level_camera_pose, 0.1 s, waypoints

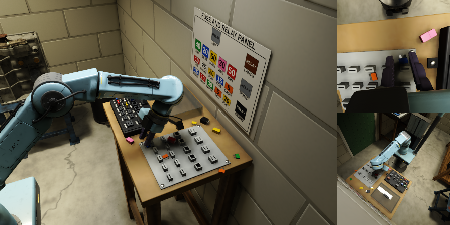R -74 612 602, -40 88 -24, -51 0 86, 26. Base. Camera 1509, 0 63 78, 100 0 0
R481653401460588476449500586026 B500500500

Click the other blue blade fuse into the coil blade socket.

R482656402460588476448500585026 B501500500
